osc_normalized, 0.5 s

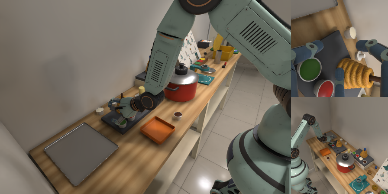R 592 158 89, 81 12 -57, 42 -81 42, 64, tips 0 -40 146, 34 20 147, -34 20 147. Base. Camera 114 500 545, 53 -64 -55, -79 -61 -5

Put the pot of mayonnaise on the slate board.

[0.568, 0.029, -0.067, 0.010, -0.083, -0.462, 0.11, 0.000, 0.000, 0.000, 0.000, 0.000, 0.000, 0.000, 0.000, 0.000, 0.000, 0.000, 0.000]
